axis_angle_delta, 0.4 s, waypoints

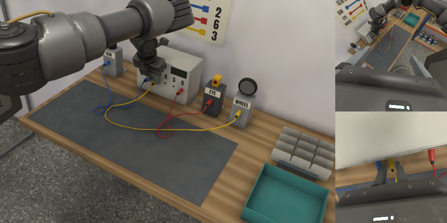R 663 -262 937, 37 -5 -93, -13 -99 0, 26. L 332 3 1368, 30 -69 -66, -95 -30 -12, 110. Base. Camera -284 -674 1618, 73 27 -63, 39 -92 6

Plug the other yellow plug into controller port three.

right position: -3.9 0.4 5.5; rotation: 0.65 -0.60 -0.47 0.1; gripper: 6.6
left position: 0.0 0.0 0.0
base: 0.0 0.0 0.0
